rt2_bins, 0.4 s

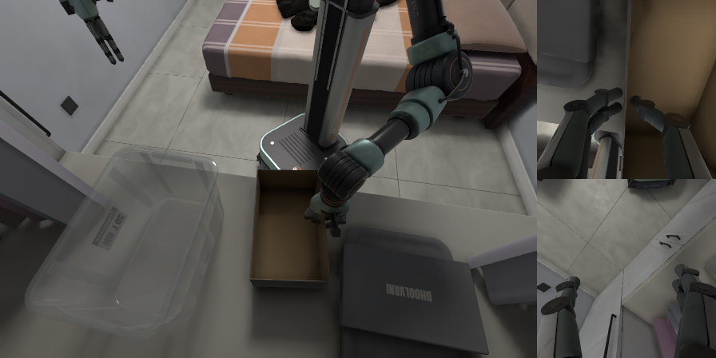R 657 -237 314, 0 0 -100, 0 100 0, 126, tips 0 -75 146, 12 74 147, -12 74 147. L 417 522 99, 0 0 -100, 80 -60 0, 10, tips 0 13 145, 12 -14 146, -12 -14 146. Camera 659 648 731, -27 -44 -86, -82 57 -3

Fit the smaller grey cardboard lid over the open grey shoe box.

0 128 128 128 128 128 128 0 128 128 128 128 128 128 128 128 128 128 128 128 128 128 128 255 128 123 128 128 133 128 128 133 128
